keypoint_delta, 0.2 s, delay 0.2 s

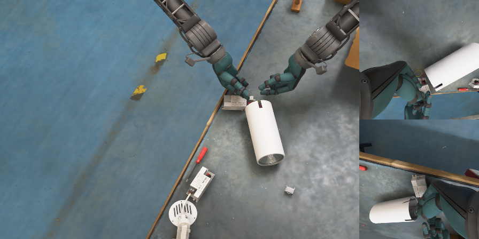R 102 1286 800, 67 6 -74, 7 99 14, 0, tips 14 41 124, 17 52 126, 6 44 68, -10 41 61. L 155 1275 810, -95 23 -22, -23 -97 -4, 4, tips 15 -33 124, 16 -60 125, 7 -44 74, -10 -40 66. Base. Camera 1352, -7 87 49, 100 8 0

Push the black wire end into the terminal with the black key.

R473498483528492529522502523t500492500i499510500m500500506r500499505 L499500501502505500500496499t500501500i500500500m500500500r500500500 B500500500
